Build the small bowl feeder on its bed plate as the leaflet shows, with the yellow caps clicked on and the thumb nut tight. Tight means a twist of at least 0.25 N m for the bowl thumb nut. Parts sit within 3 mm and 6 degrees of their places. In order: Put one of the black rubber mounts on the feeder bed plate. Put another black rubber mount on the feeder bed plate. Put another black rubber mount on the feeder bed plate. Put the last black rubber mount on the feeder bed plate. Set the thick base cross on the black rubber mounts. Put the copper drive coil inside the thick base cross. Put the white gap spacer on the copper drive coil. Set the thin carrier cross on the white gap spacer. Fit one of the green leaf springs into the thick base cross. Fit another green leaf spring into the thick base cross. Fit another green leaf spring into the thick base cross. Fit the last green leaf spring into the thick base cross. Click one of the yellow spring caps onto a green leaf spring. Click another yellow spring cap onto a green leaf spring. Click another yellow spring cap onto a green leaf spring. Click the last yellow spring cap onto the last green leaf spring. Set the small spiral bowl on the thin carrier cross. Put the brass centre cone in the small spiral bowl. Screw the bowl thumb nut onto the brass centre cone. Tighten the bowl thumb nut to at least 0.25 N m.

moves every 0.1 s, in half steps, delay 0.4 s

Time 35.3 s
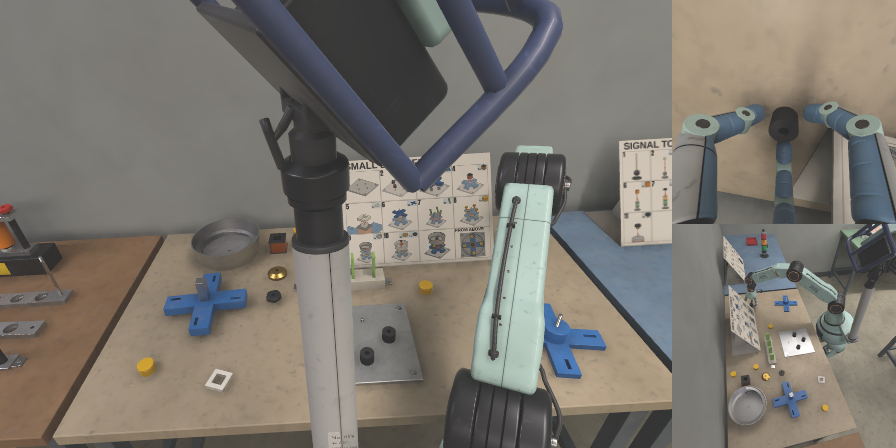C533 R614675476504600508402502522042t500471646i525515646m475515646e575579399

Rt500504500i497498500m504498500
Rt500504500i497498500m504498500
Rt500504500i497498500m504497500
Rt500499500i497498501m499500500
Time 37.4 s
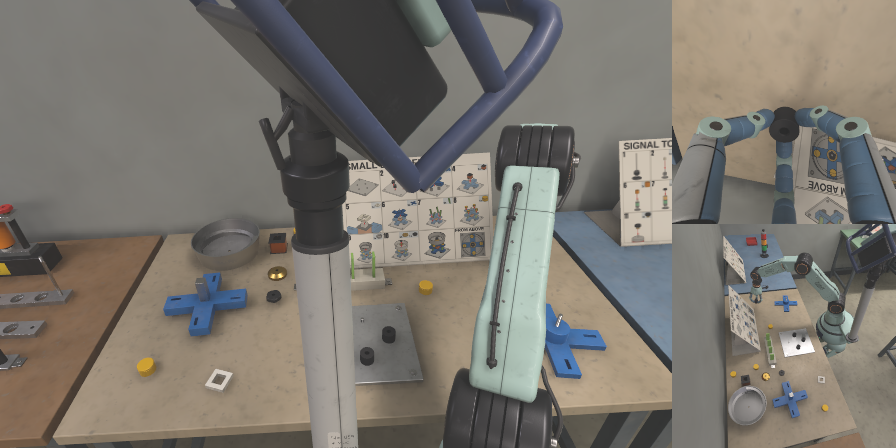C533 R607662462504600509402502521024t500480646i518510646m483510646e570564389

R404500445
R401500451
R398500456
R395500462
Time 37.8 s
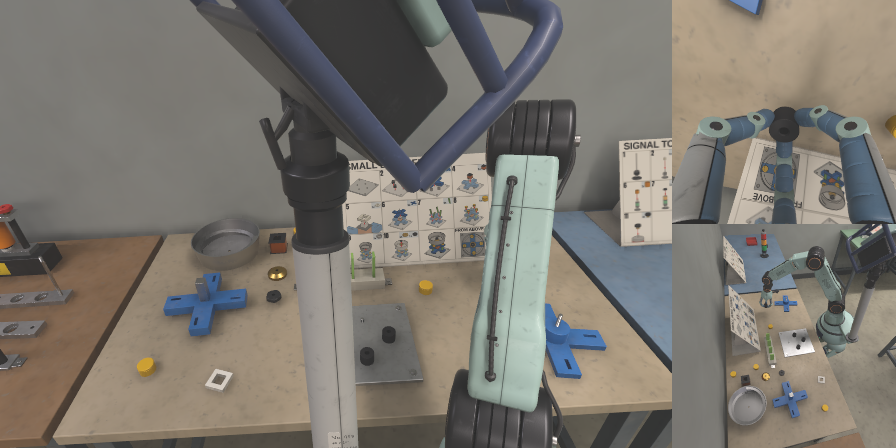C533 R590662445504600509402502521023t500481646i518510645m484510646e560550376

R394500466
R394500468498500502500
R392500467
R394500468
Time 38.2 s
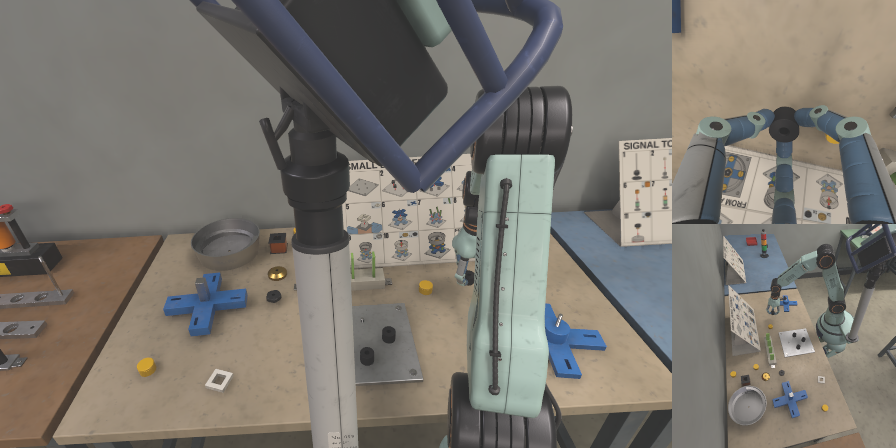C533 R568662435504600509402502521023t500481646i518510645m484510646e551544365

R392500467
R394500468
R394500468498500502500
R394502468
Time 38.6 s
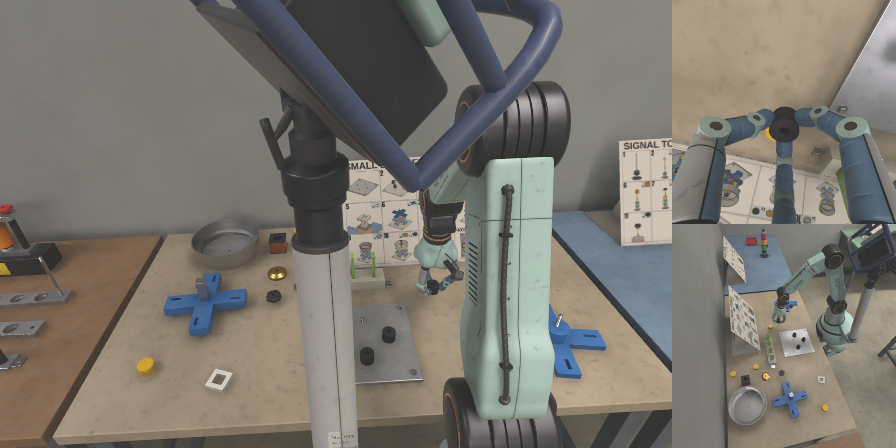C533 R545662427504600508402503521023t500481646i518510645m484510646e545540359

R398504470
R407510472
R438524481
R469534493
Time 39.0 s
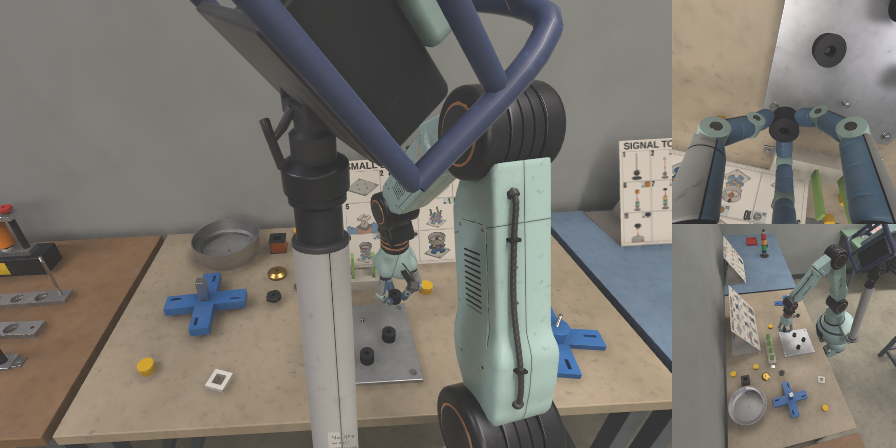C533 R522662420505600508402503521023t500481646i518510645m484510646e541539356

R490524500t500516492i482489489m519489489
Rt500513494i486491492m515491492
R502500500
hold
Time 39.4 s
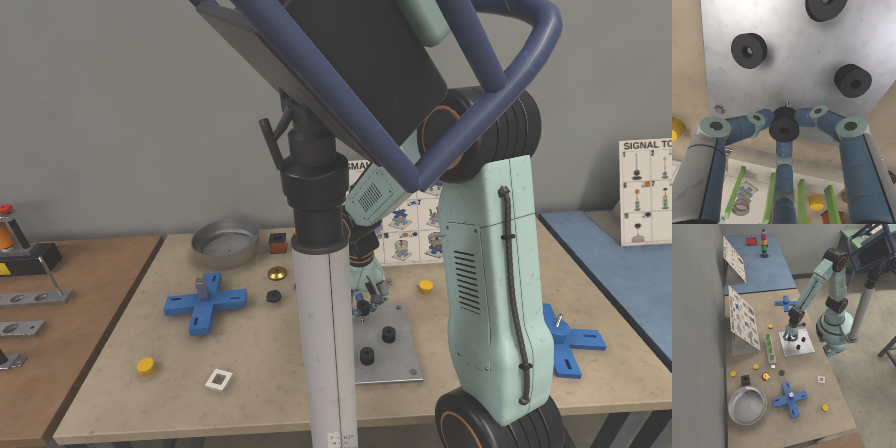C533 R506665415505600508402503521023t500481646i518510645m484510646e537541358

hold
R502504500498500500500
R506508503
R504506503498500498500
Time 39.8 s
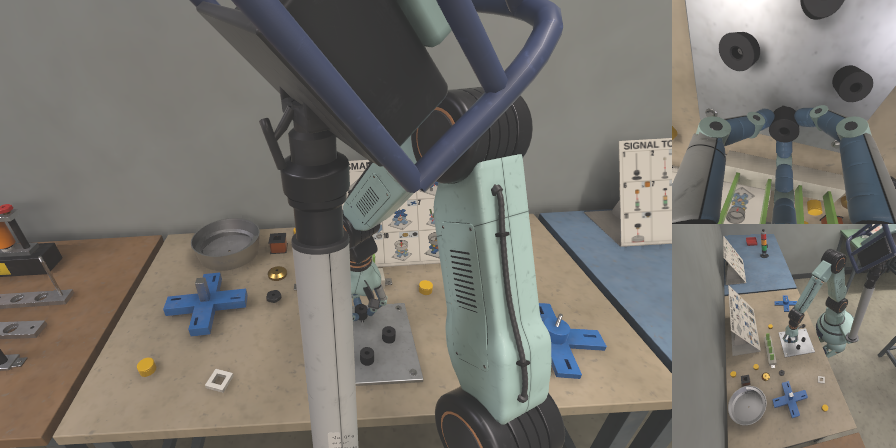C533 R506667415504600507402503521024t500480646i518510645m483510646e535542360

R500504500
R500508498
R500516500
R500518500
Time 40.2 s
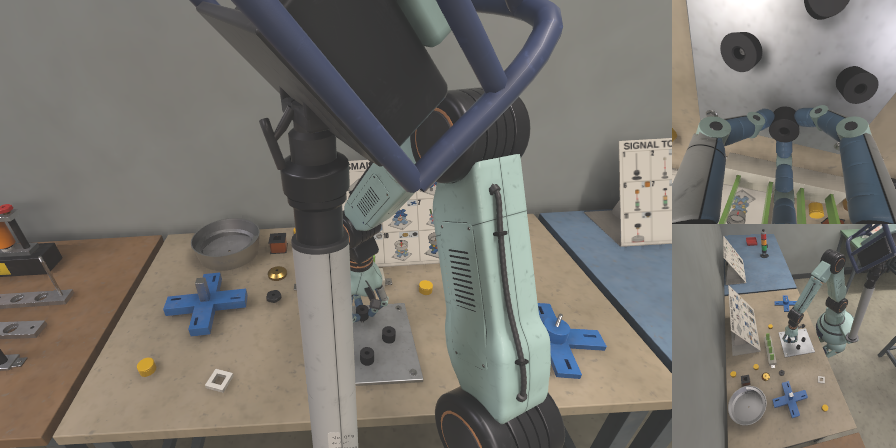C533 R506668416504600506402503521024t500480646i518510645m483510646e535542361

R500518500
hold
R500504500
hold
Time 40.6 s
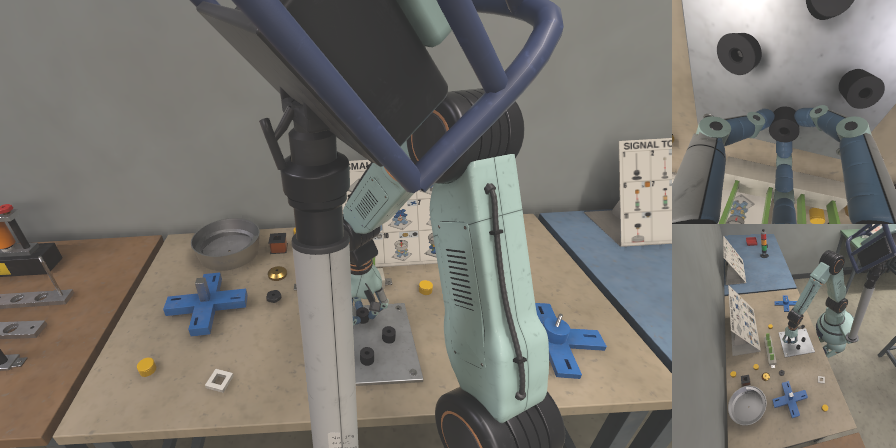C533 R506671416505600506402504521024t500480646i518510645m483510646e534543363

hold
Rt500510496i488492494m513492494
Rt500504498i496497498m504497498
R500500500t500499500i501501500m499501500
Rt500497500i503502500m498502500
Rt500495500i504502500m496502500
Rt500482500i516509501m484509500
Rt500473500i524514501m475514500
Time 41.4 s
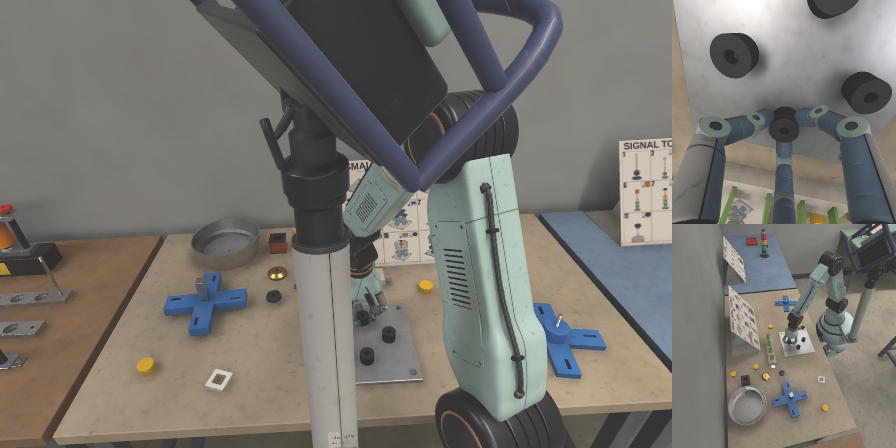C533 R506673415505600506402504521025t500480646i519511645m482510646e533544364

Rt500466500i531518500m469518500
Rt500469500i528516500m471516500
Ri525515499
Ri526516497
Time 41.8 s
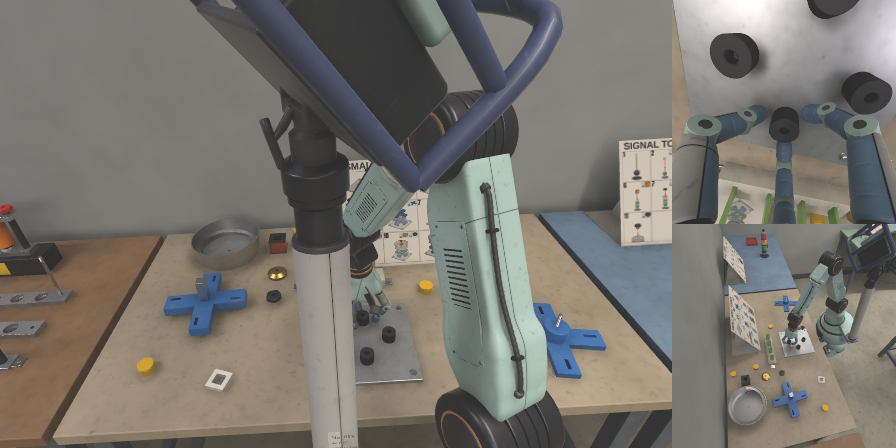C533 R506673415505600506402504521049t500467647i529516646m473516647e533544364

Ri527516495
Rt500499500i528517493
Ri529518491
Ri528518489
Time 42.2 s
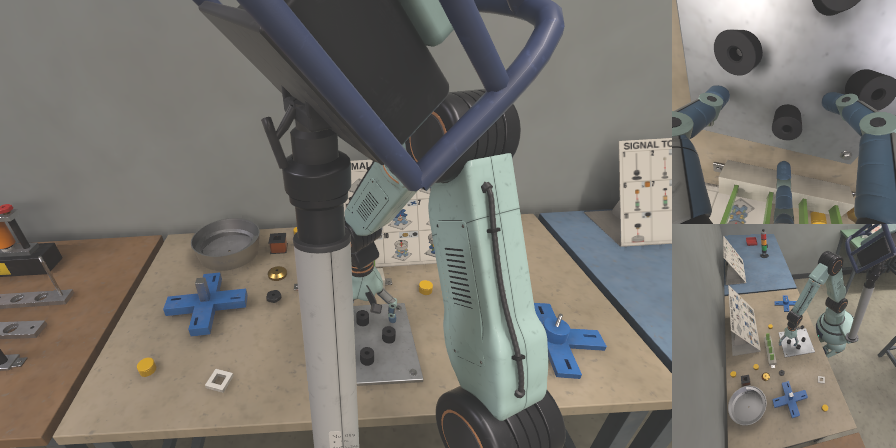C533 R507672416505600506402503521109t500432647i545525649m441534647e534544364

Ri529519488
Ri530519487
Ri529519487
Ri530519486
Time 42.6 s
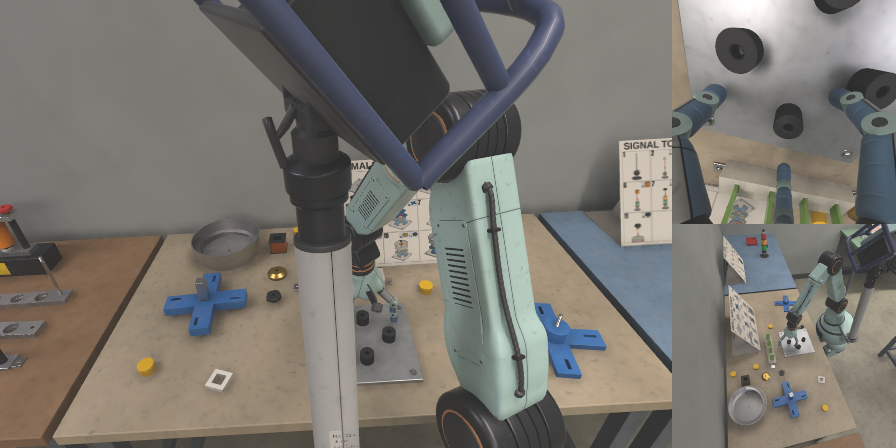C533 R507672417504600506402503521116t500430647i551529650m440534647e534544364

Ri531520485
Ri532520484
Ri533521484
R491498490i533521483
R492482488i534522483
R490462486500500500500i535523482
R492440488495500503500i535523481
R495428491493500507500i535521481
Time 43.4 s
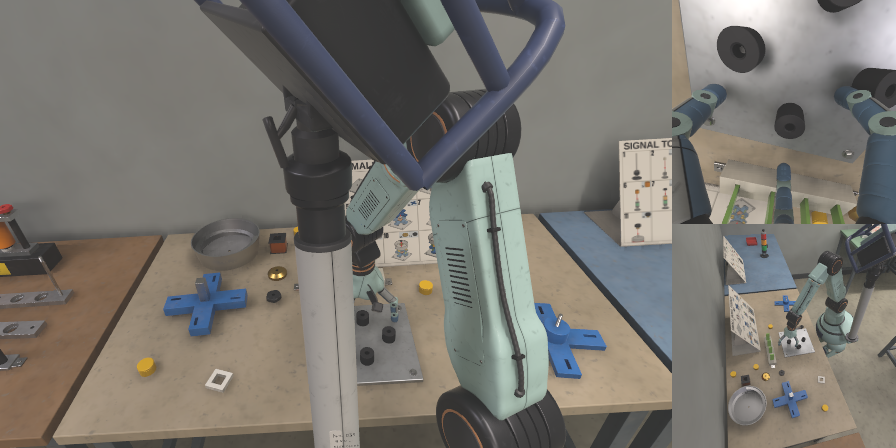C533 R507672417504600506402503521119t500430647i555531648m440534647e534544364

R497438493490500509500
R502458500493500507500i487491508
R501478504i479486511
R500492502i478486511
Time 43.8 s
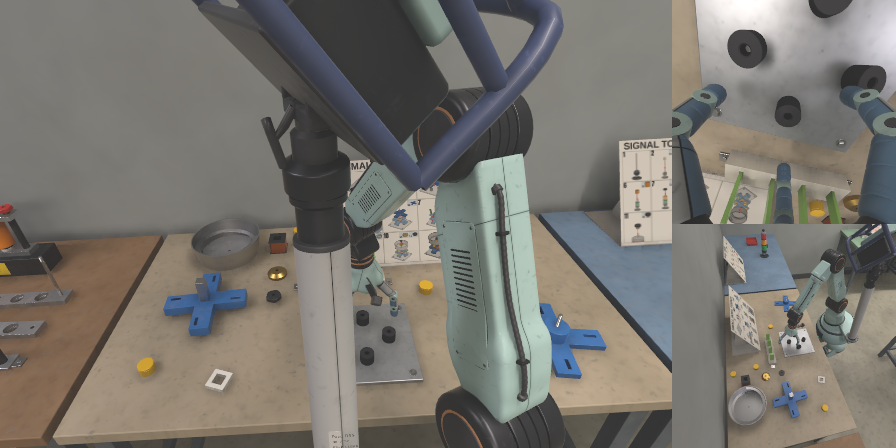C533 R507665416504600506402503521125t500430647i562537645m440534647e536541359

hold
Ri494496502
hold
hold
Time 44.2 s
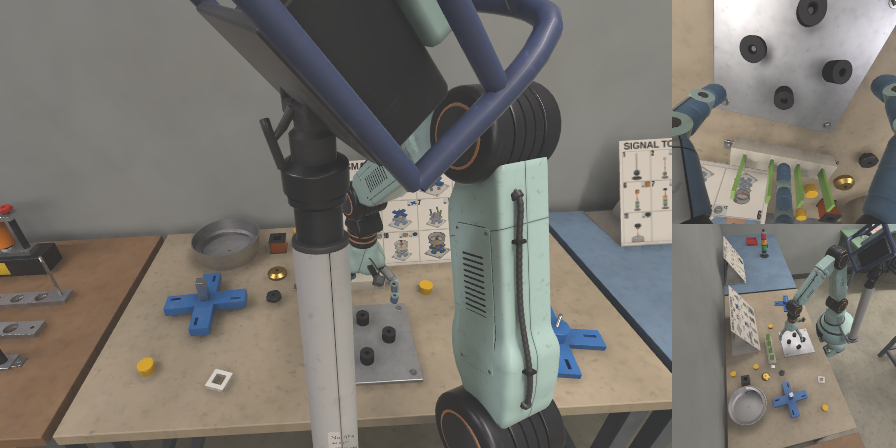C533 R506655415499600501402499521134t500430647i574543641m440534647e539539354

B501503500
B502508500
B503513500
B503518500
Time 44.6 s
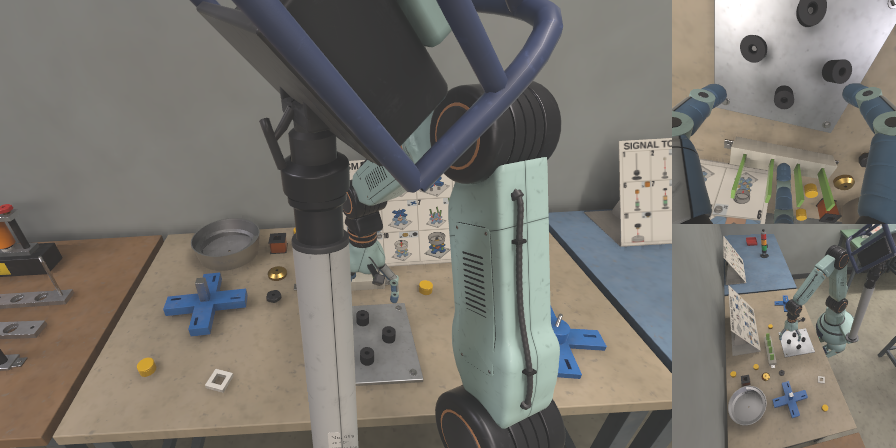C533 R506655416500600501402499521124t500430647i561535647m440534647e539539354

B504523499
B506527499
B507530500
B507532500
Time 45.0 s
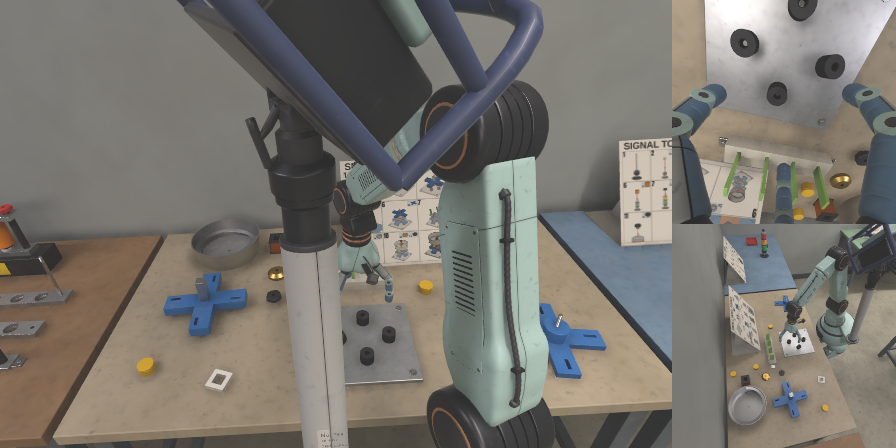C533 R502655416500600501402499521124t500430647i561535647m440534647e536539355

B507535499
B507536499
B508536499
B508536499
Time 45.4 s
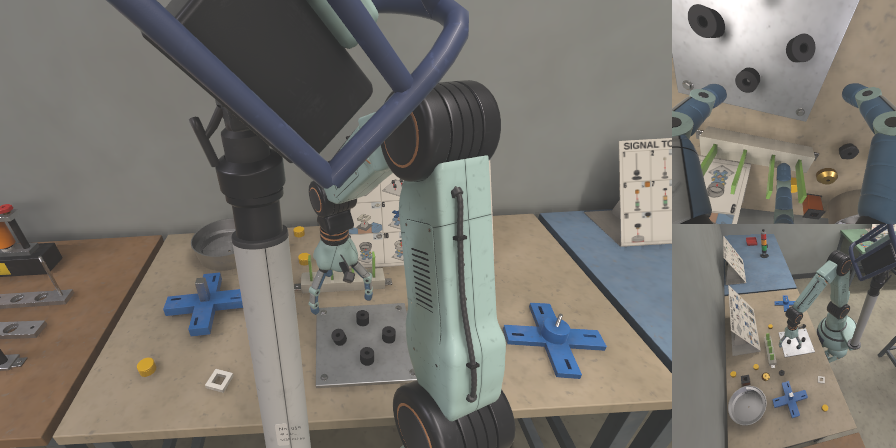C533 R490655418500600501402499521124t500430647i561535647m440534647e525539357

B508535500
B507533500
B506530499
B506527499
